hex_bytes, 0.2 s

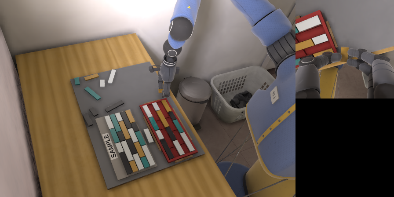R 169 983 883, 0 100 0, -3 0 100, 14, tips 0 -20 159, 15 17 160, -15 17 160. Base. Camera 1033, 7 76 64, 100 -9 0

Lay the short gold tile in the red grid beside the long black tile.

7D46377C87FB8019BEFFF800800800800800800800800800800800800
